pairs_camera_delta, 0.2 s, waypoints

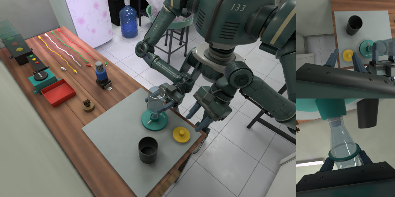R 24 26 691, -76 44 -49, 65 60 -46, 64. L 158 82 580, -43 71 56, -44 -70 56, 44. Base. Camera 683, 1 -64 -77

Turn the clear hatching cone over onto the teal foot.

R: position x=+0 y=+0 z=+3 rotation rx=+0.4 ry=+5.8 rz=+6.9 grip=-3 | L: position x=+0 y=+0 z=+0 | base forward=+0 left=+0 turn_left=+0.0
